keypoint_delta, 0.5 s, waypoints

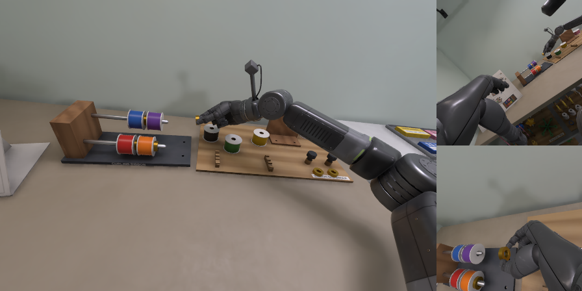R -18 270 496, -88 45 -17, -4 27 96, 14, tips 15 25 124, 15 64 126, 7 45 63, -10 43 56, -22 41 51. L -323 105 -181, 2 87 50, -3 50 -87, 96, tips 15 12 123, 21 -106 124, 4 -106 125, -13 -107 122, -28 -104 102. Base. Head -24 20. Camera 1172, 8 59 81, 99 -13 0

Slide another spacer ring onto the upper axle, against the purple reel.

R440522499492484512492476484t501509498i501491497m500500500r500500500l500500500 L500500501500500498498501499 B500499500
